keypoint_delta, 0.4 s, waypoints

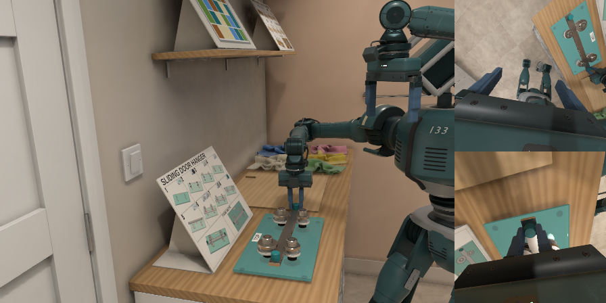R 215 504 1283, 1 100 -1, 95 -1 -32, 23. L 360 135 869, 0 100 0, -40 0 92, 110. Base. Camera 570, -1 23 97, 100 5 0

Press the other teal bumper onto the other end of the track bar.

R500500500490501503510501496 L500500500 B500500500
